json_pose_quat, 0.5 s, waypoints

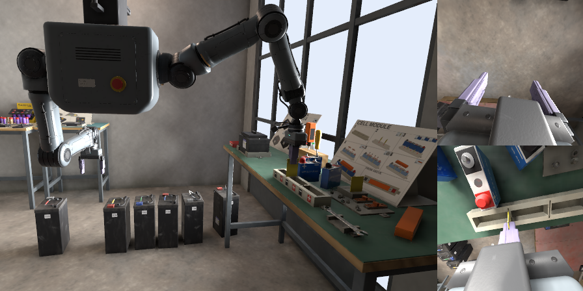R 71 -699 922, 0 0 -100, -99 -13 0, 1. L 454 259 751, 0 0 -100, 0 -100 0, 94. Base. Camera -952 -314 1175, 98 -7 -19, -7 -100 3
{"right": {"position": [0.071, -0.699, 0.922], "rotation": [0.000, 0.752, -0.659, -0.002], "gripper": 0.001}, "left": {"position": [0.454, 0.259, 0.751], "rotation": [0.000, 1.000, 0.000, 0.000], "gripper": 0.094}, "base": [0.000, 0.000, 0.000]}

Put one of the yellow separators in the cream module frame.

{"right": {"position": [0.071, -0.699, 0.915], "rotation": [-0.001, 0.754, -0.657, 0.000]}}
